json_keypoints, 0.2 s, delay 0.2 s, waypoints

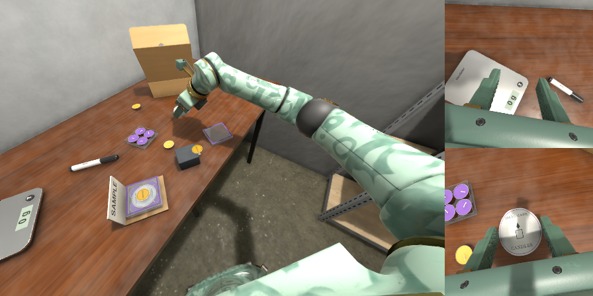R 705 -21 79, 45 45 -77, 71 -70 0, 61. L 495 453 224, 54 26 -80, 43 -90 0, 52. Base. Camera 229 -23 425, 58 -19 -79, -31 -95 0
{"right": {"points": [651.4, -74.8, 171.9, 676.7, 7.6, 79.1, 734.1, -49.1, 79.5]}, "left": {"points": [430.4, 422.4, 320.1, 510.6, 420.4, 223.8, 479.8, 485.7, 223.8]}, "base": [0.0, 0.0, 0.000]}

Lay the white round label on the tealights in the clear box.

{"right": {"points": [630.3, 14.4, 161.6, 652.7, 98.0, 69.2, 712.0, 43.5, 69.4]}, "left": {"points": [430.9, 421.9, 320.9, 510.8, 419.6, 224.3, 479.8, 484.8, 224.1]}, "base": [-0.1, 0.1, 0.000]}
